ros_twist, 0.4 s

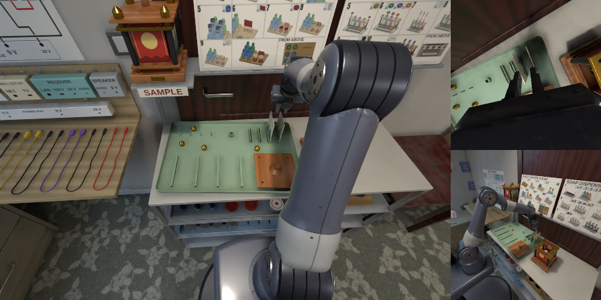R 613 -109 185, 33 -7 -94, -19 -98 1, 21. Base. Camera 17 149 691, 62 -4 -78, -6 -100 0

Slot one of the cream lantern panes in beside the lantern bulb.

twist: {linear: {x: 0.034, y: 0.042, z: -0.014}, angular: {x: 0.01, y: -0.02, z: 0.27}}
gripper: {position: 0.021}
cmd_vel: {linear: {x: 0.000, y: 0.000}, angular: {z: 0.000}}
